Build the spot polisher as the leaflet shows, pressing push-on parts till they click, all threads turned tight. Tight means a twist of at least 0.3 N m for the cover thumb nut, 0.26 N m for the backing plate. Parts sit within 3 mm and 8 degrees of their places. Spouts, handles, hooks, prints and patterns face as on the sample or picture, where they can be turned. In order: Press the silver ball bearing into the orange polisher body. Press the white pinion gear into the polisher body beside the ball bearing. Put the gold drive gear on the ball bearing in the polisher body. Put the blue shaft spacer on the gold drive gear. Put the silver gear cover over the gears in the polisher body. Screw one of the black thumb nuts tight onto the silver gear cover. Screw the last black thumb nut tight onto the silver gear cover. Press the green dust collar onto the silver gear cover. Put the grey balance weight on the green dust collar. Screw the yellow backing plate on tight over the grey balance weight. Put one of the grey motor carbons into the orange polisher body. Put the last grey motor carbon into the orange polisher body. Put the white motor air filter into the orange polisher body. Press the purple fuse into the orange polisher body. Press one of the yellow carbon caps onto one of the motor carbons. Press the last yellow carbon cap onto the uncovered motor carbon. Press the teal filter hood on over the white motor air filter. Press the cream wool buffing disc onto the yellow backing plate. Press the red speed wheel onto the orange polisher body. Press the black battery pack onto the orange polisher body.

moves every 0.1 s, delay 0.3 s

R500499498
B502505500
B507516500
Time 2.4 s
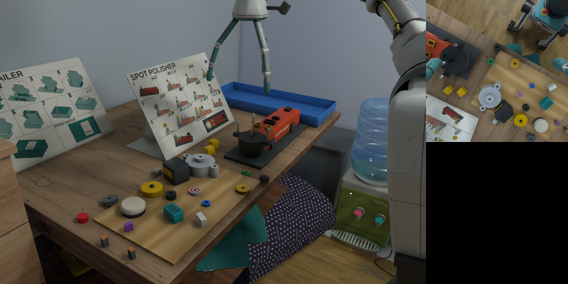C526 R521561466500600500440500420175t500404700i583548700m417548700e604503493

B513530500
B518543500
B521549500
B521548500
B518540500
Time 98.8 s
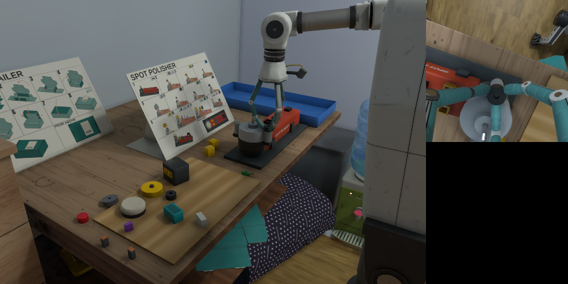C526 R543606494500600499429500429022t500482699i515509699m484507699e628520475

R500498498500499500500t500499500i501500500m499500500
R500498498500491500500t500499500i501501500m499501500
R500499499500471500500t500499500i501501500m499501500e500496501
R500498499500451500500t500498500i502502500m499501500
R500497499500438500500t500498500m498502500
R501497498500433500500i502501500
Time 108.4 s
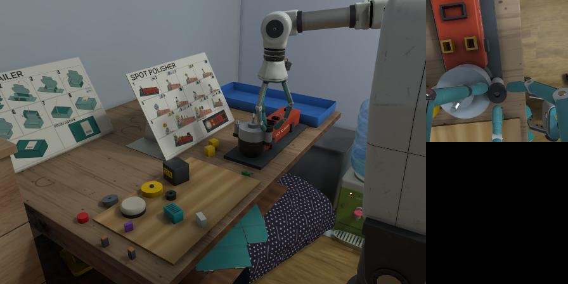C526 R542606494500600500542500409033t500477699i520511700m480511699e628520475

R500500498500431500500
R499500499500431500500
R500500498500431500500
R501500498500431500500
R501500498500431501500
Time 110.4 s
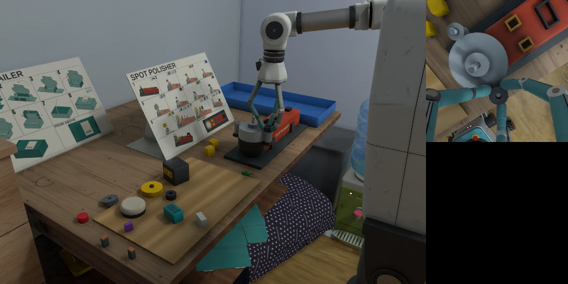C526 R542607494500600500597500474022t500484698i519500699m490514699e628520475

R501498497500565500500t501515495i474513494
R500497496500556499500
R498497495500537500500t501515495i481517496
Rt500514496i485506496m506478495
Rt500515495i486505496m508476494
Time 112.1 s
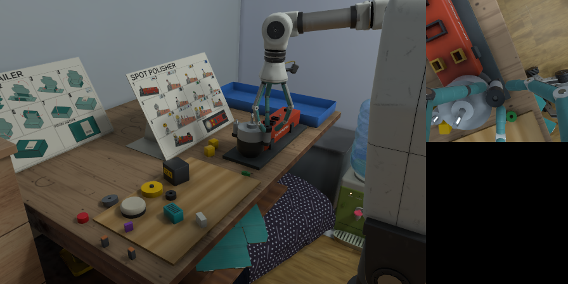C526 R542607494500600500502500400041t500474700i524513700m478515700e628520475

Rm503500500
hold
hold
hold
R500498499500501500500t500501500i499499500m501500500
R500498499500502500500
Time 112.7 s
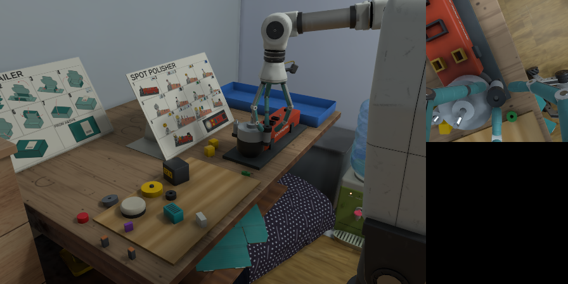C526 R542607494500600500503500400037t500475700i522513700m479512700e629520475

R500498498500500500500
R499498498500494500500
R498498498500479500500
R498498498500467500500t500504500i497498500m503498500
R498499498500468500500t500506500i495497500m505497500
R499499498500477500500t500506500i495497500m505497500
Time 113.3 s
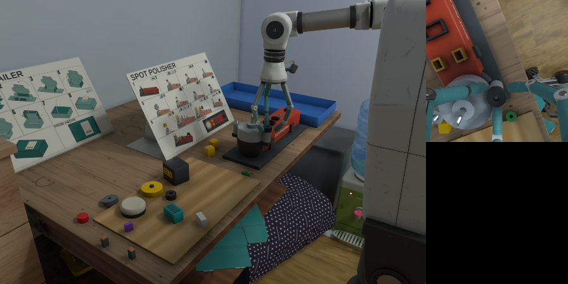C526 R542607494500600500506500400036t500476700i521512700m479512700e628520475

R500499498501488500500t500506500i495497500m505497500
Rt500502499i499499499m502499499
Rt500510496i489493495m513493495
R500499499500501500500t500519493i478487491m523488490
R500499499500508500500t500525490i471483487m531484486
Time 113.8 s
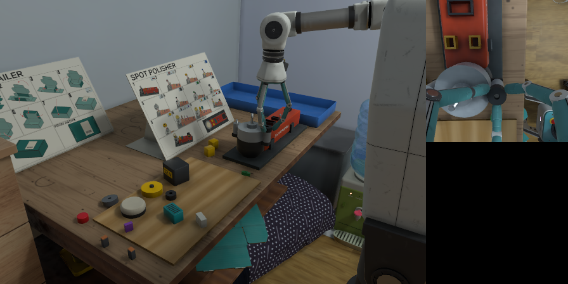C526 R542607494500600500541500409025t500481701i516510700m483509700e628520475

R500499498500514500500t500524491
R500499498500519500500i473482487
R501499498500520500500i472483487m529482487
R501499498500514500500t500516495i479490492m519486492
Rt500517494i476491491m519484491
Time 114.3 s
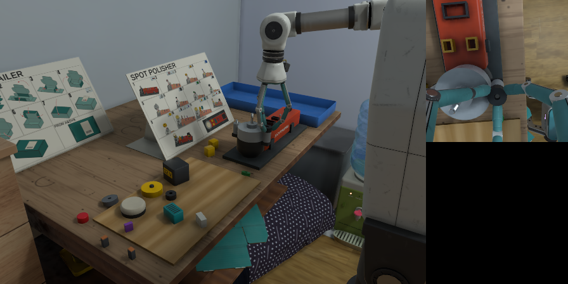C526 R542607494500600500529500404022t500483699i515508699m486510699e628520475

Rt500520493i472490489m521482490
R501499498500501500500t500522492i469489487m523480488
Rt500523491i467488486m525478487
Ri467489486m524478487
R502499498500501500500t500523492i467490487
R502499498500506500500
R501499498500512500500m523477487
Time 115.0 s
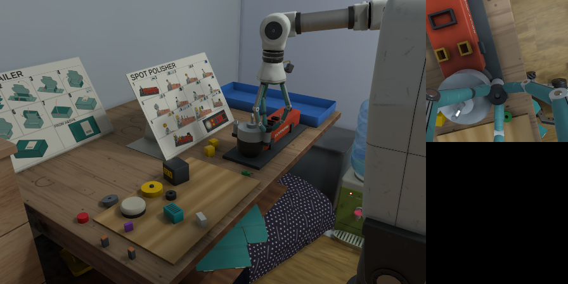C526 R541607494500600500516500401022t500483699i517506699m487511699e628520475

R501499498500516499500
R502499498500517499500i466492487m522475488
R502499498500518500500
R502499498500517500500i464495487m520473488e501498500
R503499498500513500500i463496486m518472488
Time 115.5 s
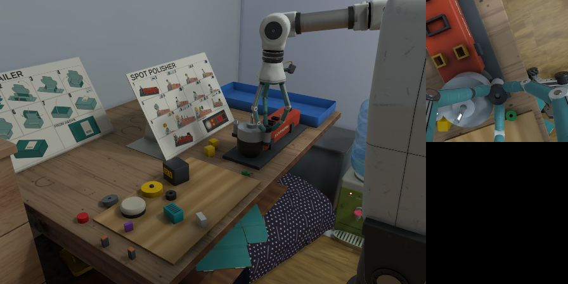C526 R541607494500600500501500400022t500483699i518505699m489512699e627520475

Rt501523492i462498486m517470488
Rt501523492m518468487
Rt501523492i463500487m518467487
Rt501523492i463501487m518466486
R501499498500502500500
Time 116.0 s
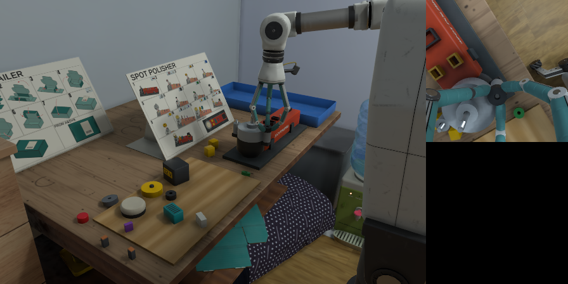C526 R542607494500600500486500401021t500483699i517503698m489513699e628520475

R500499498500508500500t501523492i462502487m518465486
R500499498500514500500
R500499498500513500500t501523492i463503487
hold
hold
Rt501523492
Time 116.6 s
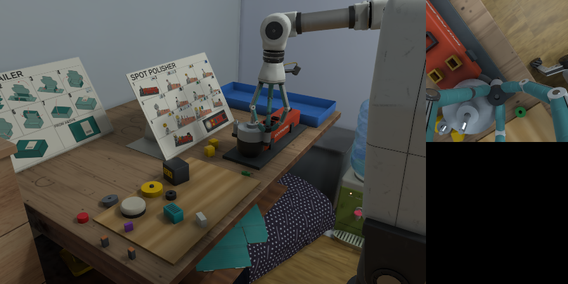C526 R542607494500600500479500402021t500483699i516503698m488513699e628520475

Rt501523492
Rt501517494i473497491m518477490
Rt500506499i490500498m505491498
Rt500499500i500501500m499500500
Rt500499500i500502500m498500500
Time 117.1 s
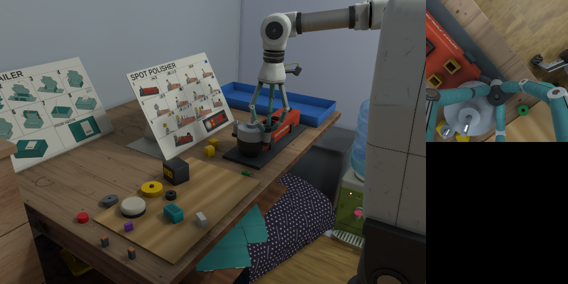C526 R542607494500600500474500404021t500483699i516503698m488513699e628520475

R500497498t500499500i500503500m497500500
R498484497500498500500t500499500i501503500m497500500
R494473494500493500500t500498499i501503500m497500500
R480475484500481500500t500494499i505506500m493501500
R466487472501470500500t500495500i504507500m493500500
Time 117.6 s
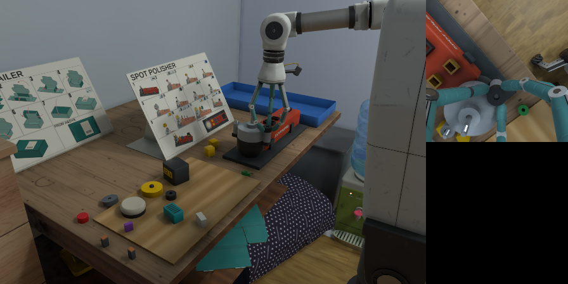C526 R542607494500600500473500404027t500480699i518503699m487515699e628520475

R457501466501463499500i503506501m495499500e463499513
R457508466500460500500t500499501m497498500e461500512
R461510468500459500500e463501510
R464511470500458500500e464503508
R466510472500458500500i499501500e466502507
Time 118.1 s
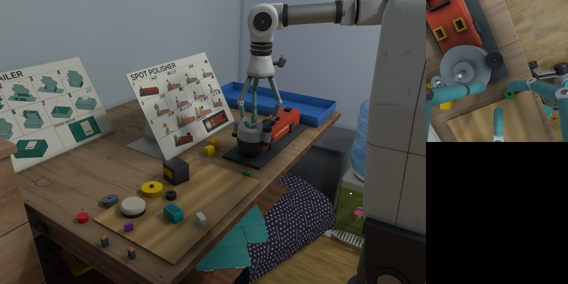C526 R530601485500600500510500400039t500474699i523512699m478515699e620519478

R467510473500458500500
R468509474500458500500
R468508474500458501500
R468509474500458501500
R469509474500459501500
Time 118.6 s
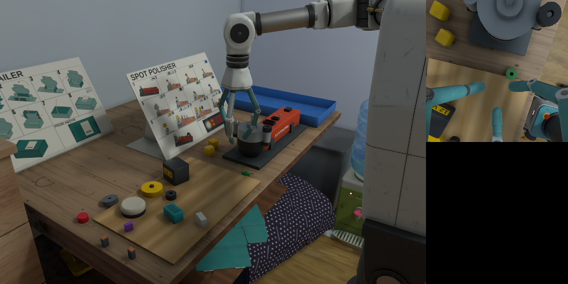C526 R514606473501600500568500426040t500474700i523513700m477513699e602519483

R468509474500459500500
R468509473500458500500e462505497
R467510472500458500500e462504496
R466510472500458501500e461504494
R464511471500458501500
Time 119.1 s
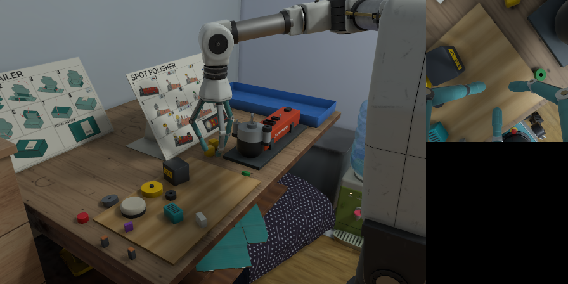C526 R499611462500600500598500482040t500474700i523513700m477513699e586522483

R462512469500458500500
R460514466500459500500
R459516466500461500500
R467520472500469501500
R477523481500478501500
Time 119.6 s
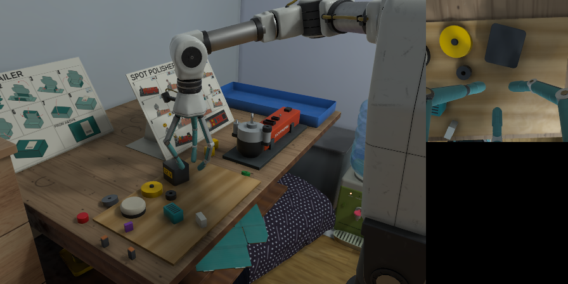C526 R483616450501600500589499545040t500474700i523513700m477513699e566524481

R489517490
R496508495500495501500
hold
hold
hold
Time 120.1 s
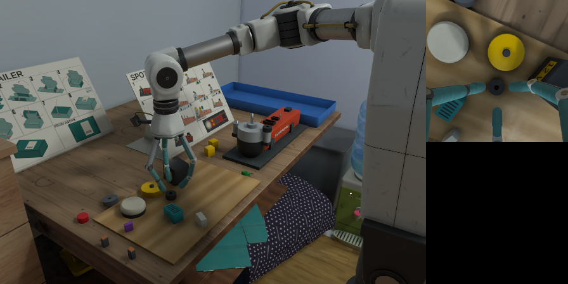C526 R472625441501600500567500574040t500474700i523513700m477513699e551529475

R500507499
R500514500
R500519500
R500517499t500503500i497498500m502499500
R500511498t500505500i495497500m504498500
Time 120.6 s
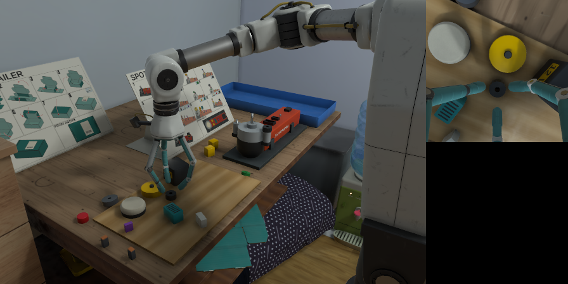C526 R471627441500600500566500575040t500474700i523513700m477513699e550531474

Rt500505500m504497500
Rt500505500i495497500m504497500
Rt500505500i496497500m504498500
Rt500505500i495497500m504498500
Rt500502499i497498499m502499499
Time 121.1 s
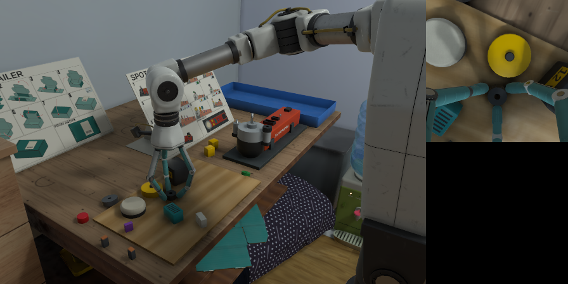C526 R471632441500600500566500575028t500480699i517510700m482510699e550533474

Rt500505498i492495497m507495498
R501498499t500509497i487492495m512492496
R501488500t500511496i486492494m514492495
R502476501500497500500
R505462507500491500500t500510497
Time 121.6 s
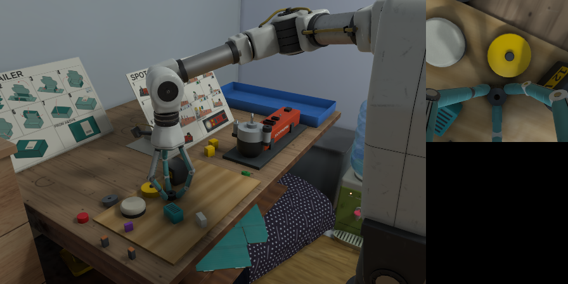C526 R471632441500600500566500575024t500482699i515509700m483510699e550533474

R512454516500484500500i486492495e519475511
R521455529500477500500m513492495
R528462539500472500500
R533472546500468499500
R534478550500465499500
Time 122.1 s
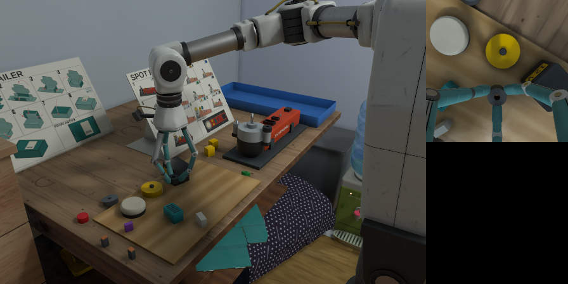C526 R474619445499600500556500583023t500483699i515509699m484510699e554527476

R536483551500463499500
R536484551500461500500
R536484551501461500500
R536484551501460500500e542492504
R536484551501461499500e539493502
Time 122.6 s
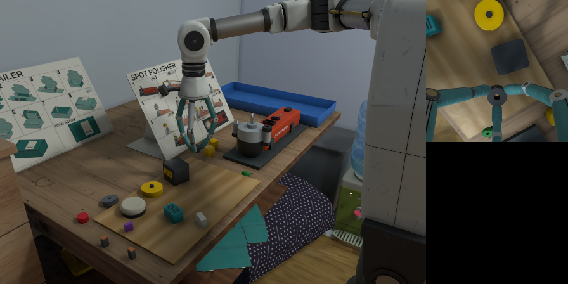C526 R489608466500600499509501600023t500483699i515509699m484510699e573521482

R536484551500462499500e537494500
R536484551500465499500
R536485551500467500500
R535488550501472500500
R532493546501476500500
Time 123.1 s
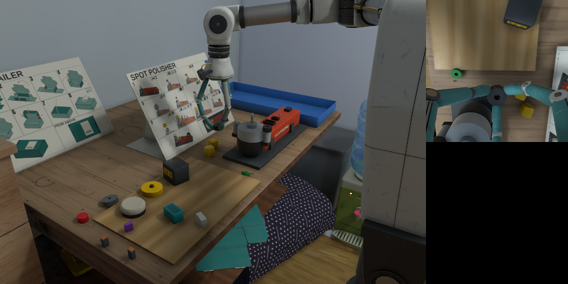C526 R505602489500600500452500587023t500483699i515509699m484510699e592518483

R523503532501484499500
R513512517500490499500
R505513506
hold
R500501499501500500500
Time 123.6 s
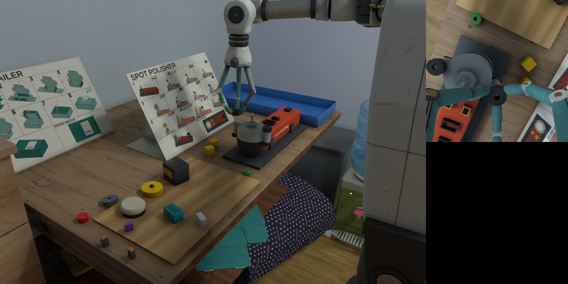C526 R519599509500600500423500564023t500483699i515509699m484510699e603517482

R500498498
hold
hold
R500500498
R499502498
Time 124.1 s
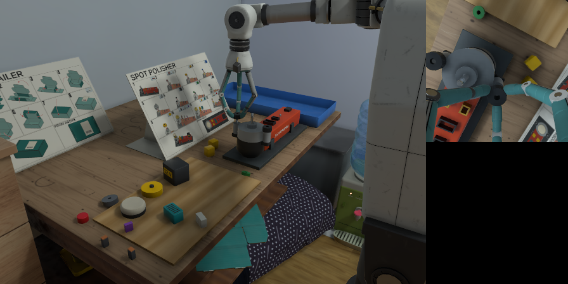C526 R519603510500600500422500562023t500483699i515509699m484510699e603518482

R499503497
R499503498
R500503498
R501503498
hold
hold
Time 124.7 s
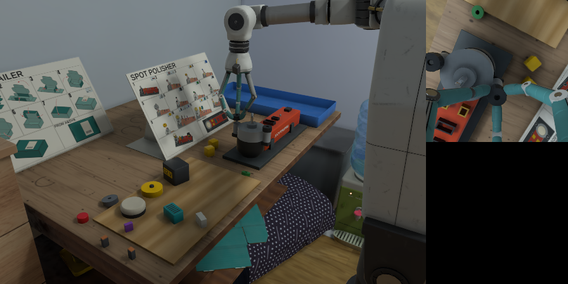C526 R519604510500600500422500563023t500483699i515509699m484510699e603519482

hold
R500498499
hold
Rt500511497i483492494m516490493
R500500498t500514496i480490492m520488492
R500501498i479489492
R500502498m520488492
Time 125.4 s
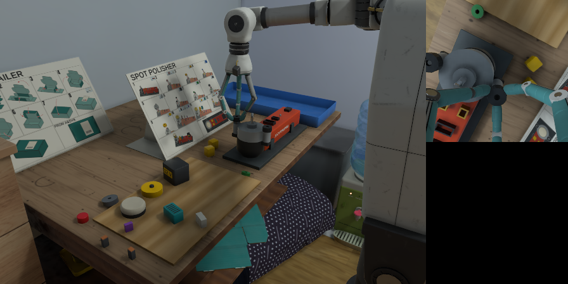C526 R519605510500600500422500563023t500483699i515509699m484509699e603519482

R500502499500501501500
R500501499500511501500
R500500498500524500500t500512496i483491494m518491493
R500500498500541500500t500514496i481490493m520489492e497499501
R499500499500554500500t500515495i480489492m521488491
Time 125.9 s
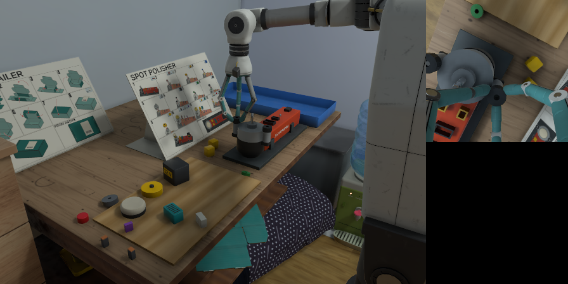C526 R519606510500600500423500563022t500483699i514509699m484509699e603519482

R499500499500563500500
R500500499500566500500
R500500498500567500500
R500500499500566500500e499499500
R500500499500560500500
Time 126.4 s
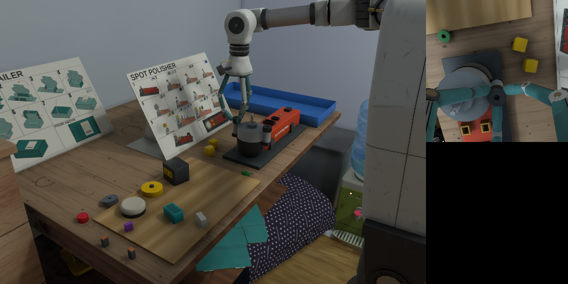C526 R519606510500600500483500598022t500483699i515508699m484509699e603519482

R499499499500551500500
R500500498500533500500
R500500498500517500500t500514496i479490492m519486492
hold
hold
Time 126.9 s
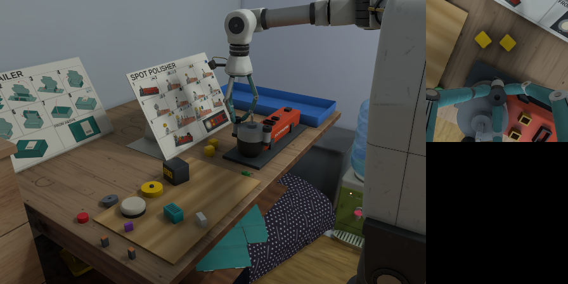C526 R519606510500600500566500575022t500483699i515508699m484510699e603519482

hold
R500499498500501500500t500510497i484492494m515490494
Rt500504499i495497498m505497498
R500498498500498500500t500499500i501500500m499500500
R500498498500492500500t500499500i501501500m499500500
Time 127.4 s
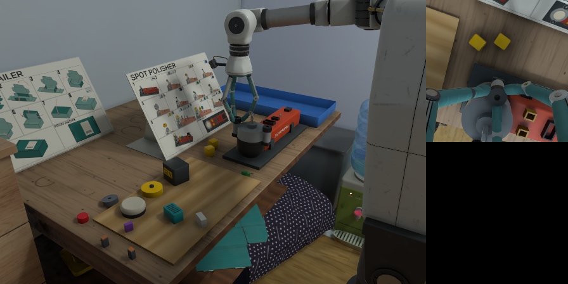C526 R519606510500600500572500569022t500483699i515509699m484509699e603519482

R500498498500473500500t500498500i501501500m499500500
R501497498500455500500t500498500i501501500m498501500
R501496499501442500500t500497500i502500500m498501500
R501496499501437500500
R500497499500436500500t500498500i503501500e500499500
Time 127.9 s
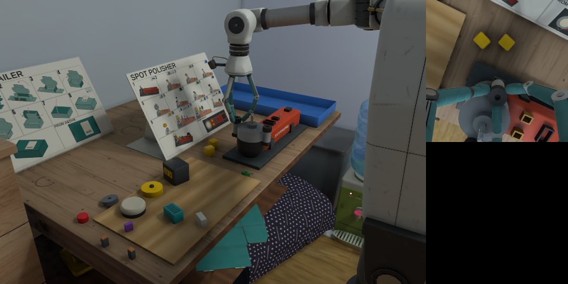C526 R519606510500600500559500581028t500481699i517511699m482510699e603519482

R500499498500436500500t500498500
R500500499500436500500
R500501498500438500500t500501501i497498500m501499501
R500501499500452500500t500503501i496497500m503498501
R500500499500470500500t500504500i496497500m504498500
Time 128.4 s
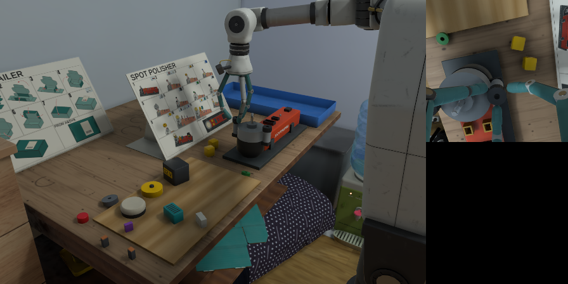C526 R519605510500600500459500591034t500477699i520512699m480512699e603519482

R500499499500495500500t500506500i496498500m505497500
R501499498500517500500t500501500i496498500m501500500e500499500
R500499498500539500500t500501499i499499499m502499499
R500499498500555500500t500507497i491495496m509494496
R500499499500563500500t500513496i484493494m515489494
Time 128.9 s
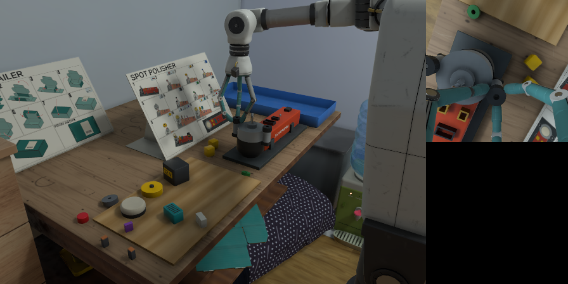C526 R519606510500600500427500568026t500481700i516509700m483510700e603520482

R500498499500566500500m515489494
R501498498500566500500m515488494e500498500
R501498498500566500500t500508498i488495497m511491496
R500498498500560500500t500503499i496498499m504497499
R500498498500550500500t500499500i501500500m499500500
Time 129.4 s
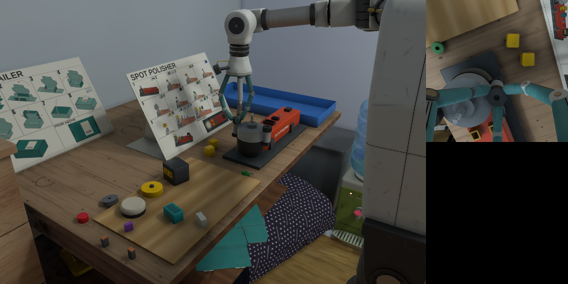C526 R519606510500600500513500599023t500483699i515508699m484510699e603519482

R500498498500530500500t500498500m499500500
R500498498500507500500t500498500i501501500m498500500
R501497498500478500500t500498500i501502500m498500500
R501497498500456500500t500498500m497500500
R500496499501443500500i501501499m498501500
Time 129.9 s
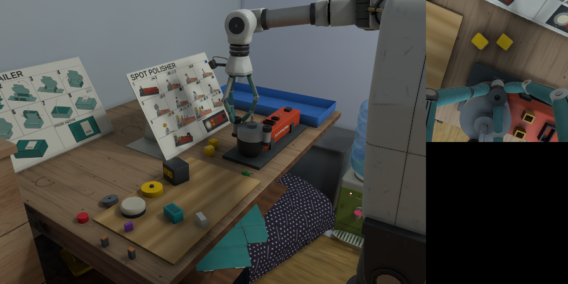C526 R519606510500600500569501572027t500481699i517508699m483512700e603519482

R500496499501438500500e500498500
R500498499500437500500t500499500i502501500
R500499498500436500500m500499500
R500500498500436500500t500498501i501501501
R500501499500439500500t500501501i498500501m502498500
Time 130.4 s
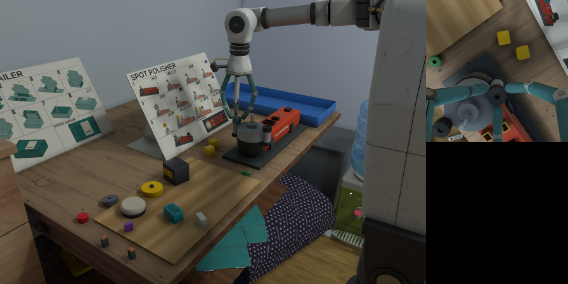C526 R519605510500600500505500600032t500478699i519510699m480513700e603519482

R500500499500453500500t500504500i496498500m504497500
R500500499500471500500t500506500i495498500m504497500
R500499498501496500500t500506500i495497500m504497500
R500499498501517500500t500500499i496498500m501500500e500498500
R500499499500539500500t500504498i496498498m505498498
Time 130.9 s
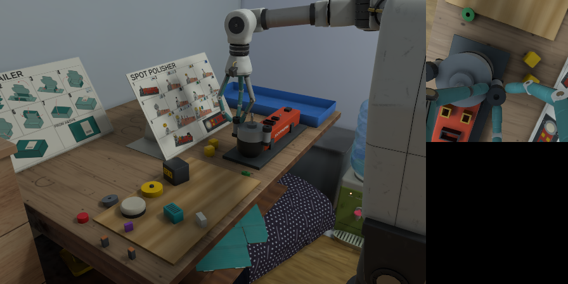C526 R519606510500600500428500569028t500480700i517510700m482510700e603520482

R500499499500554500500t500511496i488494495m513492495
R501499499500563500500t500514496i485493494m516489494
R501499498500566500500
R501498498500567500500i485494495m514488495e500500500
R500498499500566500500t500509498i488495496m510491496
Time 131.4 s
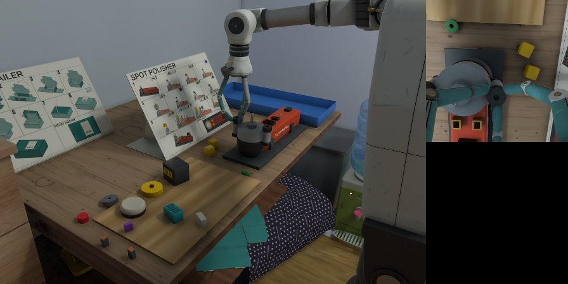C526 R519606510500600500473500596023t500482699i515508699m484510699e603519482

R500498498500560500500t500503499i496498499m503497499
R500499498500550500500t500499500i501500500m499500500
Rt500498500m499500500
R501498498500507500500t500498500i501501500m498500500
R500497498500478500500t500498500i501502500m498500500
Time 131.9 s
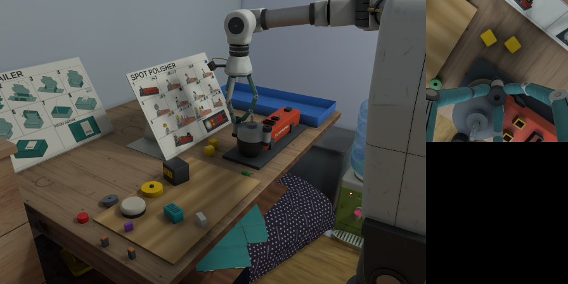C526 R519606510500600500556500583025t500482699i516508699m484512700e603519482

R501497498500456500500t500498500i502502500m497501500e500498500
R500496499500443500500m498501500
R500496499500438500500t500498500i502501500m499500500
R500497499500437500500i501501500m499499500
R500499499500436500500i501501500
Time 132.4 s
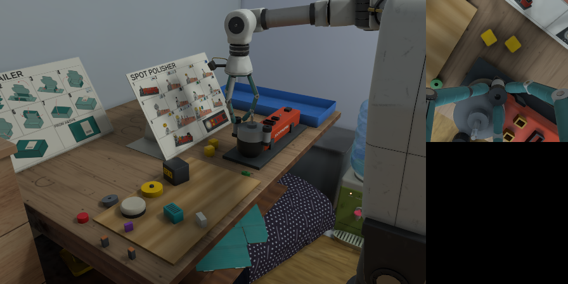C526 R519606510500600500542500591031t500479699i519510700m481513700e603519482

R500500499500436500500
R500501498500439500500t500502501i497499500m503498500e499500500
R501501498500453500500t500504501i495498500m505497500
R501500498500471500500t500505500i495498500m505497500
R500499499500496501500t500506500i495497500m501499500
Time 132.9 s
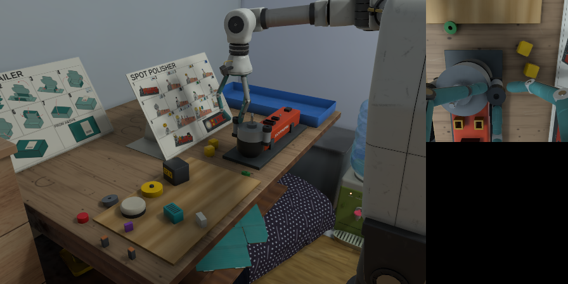C526 R519606510500600500449500586034t500477699i521511700m480512700e603519482

R500499499500518500500t500502499i498499499m502499499
R500499499500539500500t500508497i491494496m511494496
R500499498500554500500t500513495i485492494m517490494
R500498498501563500500i484493494
R500498498501566500500m514490495e500499500
